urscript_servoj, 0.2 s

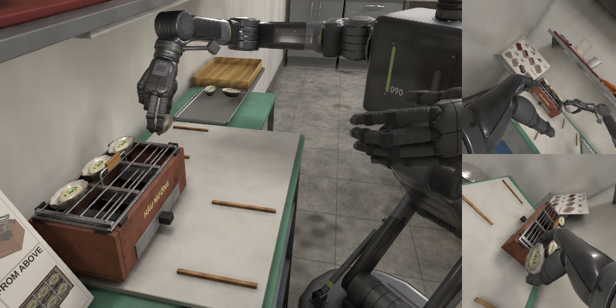R joints 88 56 -72 84 93 -67 -27, 575 -301 1031, 13 -11 -98, 64 77 -1, 75, tips 14 1 124, 24 91 125, 6 91 125, -10 43 56, -22 42 51. L joints 41 30 14 120 78 -88 75, 447 199 1203, 8 -97 -23, -99 -10 8, 96, tips 15 12 123, 21 -106 124, 4 -106 125, -13 -107 122, -28 -104 102. Torso joints 288. Base. Camera 863 487 1397, -45 -75 -49, -85 52 -1
servoj([1.5317, 0.9745, -1.2537, 1.4618, 1.6149, -1.1614, -0.4771]) # right
rq_move(56) # right
set_thumb([0.014, 0.001, 0.124]) # right
set_index([0.024, 0.091, 0.125]) # right
set_middle([0.006, 0.091, 0.125]) # right
set_ring([-0.010, 0.043, 0.056]) # right
set_little([-0.022, 0.042, 0.051]) # right
servoj([0.7231, 0.5248, 0.2476, 2.0984, 1.3637, -1.5344, 1.3049]) # left
rq_move(0) # left
set_thumb([0.015, 0.012, 0.123]) # left
set_index([0.021, -0.106, 0.124]) # left
set_middle([0.004, -0.106, 0.125]) # left
set_ring([-0.013, -0.107, 0.122]) # left
set_little([-0.028, -0.104, 0.102]) # left
set_torso([0.288])
set_base([0.000, 0.000, 0.0000])

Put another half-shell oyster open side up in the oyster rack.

servoj([1.5743, 0.8010, -1.2838, 1.3184, 1.5539, -1.1578, -0.4069]) # right
rq_move(95) # right
set_thumb([0.014, 0.013, 0.125]) # right
set_index([0.023, 0.084, 0.126]) # right
set_middle([0.007, 0.086, 0.125]) # right
set_little([-0.021, 0.042, 0.051]) # right
servoj([0.7151, 0.5229, 0.2502, 2.0993, 1.3639, -1.5325, 1.3000]) # left
set_torso([0.290])
set_base([0.000, 0.000, -0.0002])
